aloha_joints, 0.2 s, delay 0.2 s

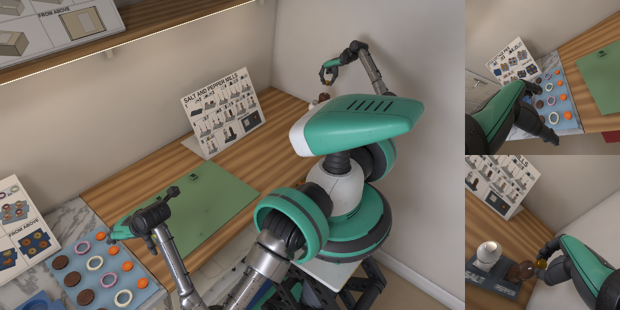R joints 73 81 -39 53 91 -81 -36, 449 -678 235, -1 0 -100, 100 8 -1, 16, tips 15 31 124, 24 60 126, 6 64 126, -10 43 56, -22 42 51. L joints -3 55 55 126 63 -108 16, 342 481 239, 0 0 -100, -96 -26 0, 96, tips 15 12 123, 21 -106 124, 4 -106 125, -13 -107 122, -28 -104 102. Torso joints 266. Base. Camera -231 702 1037, 52 -55 -65, -73 -69 0
[-0.060, 0.955, 0.962, 2.206, 1.100, -1.881, 0.277, 1.00, 0.015, 0.012, 0.123, 0.021, -0.106, 0.124, 0.004, -0.106, 0.125, -0.013, -0.107, 0.122, -0.028, -0.104, 0.102, 1.281, 1.421, -0.674, 0.926, 1.585, -1.422, -0.626, 0.17, 0.015, 0.031, 0.124, 0.024, 0.060, 0.126, 0.006, 0.064, 0.126, -0.010, 0.043, 0.056, -0.022, 0.042, 0.051, 0.266, 0.000, 0.000, 0.000]

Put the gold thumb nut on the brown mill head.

[-0.060, 0.955, 0.962, 2.206, 1.100, -1.881, 0.276, 1.00, 0.015, 0.012, 0.123, 0.021, -0.106, 0.124, 0.004, -0.106, 0.125, -0.013, -0.107, 0.122, -0.028, -0.104, 0.102, 1.229, 1.434, -0.682, 0.922, 1.628, -1.379, -0.645, 0.02, 0.014, 0.039, 0.122, 0.023, 0.056, 0.124, 0.006, 0.058, 0.124, -0.010, 0.043, 0.056, -0.022, 0.042, 0.051, 0.266, 0.000, 0.000, 0.000]
